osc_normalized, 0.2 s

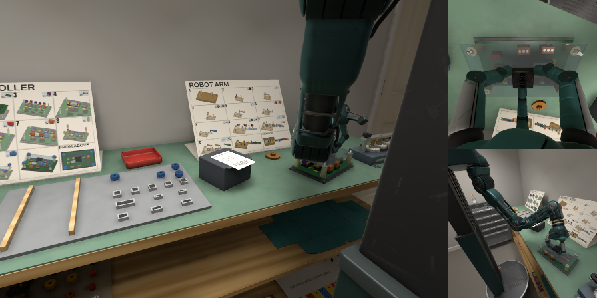R 362 -378 73, 0 -1 -100, 28 96 -1, 42, tips 0 -28 152, 27 15 152, -25 14 152. Base. Camera -170 290 365, 83 -43 -36, -45 -89 3

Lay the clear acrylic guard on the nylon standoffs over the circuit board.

[0.001, -0.001, -0.008, 0.000, 0.000, 0.000, 0.55, 0.000, -0.105, 0.036, 0.099, 0.087, 0.049, -0.098, 0.064, 0.047, 0.000, 0.000, 0.000]
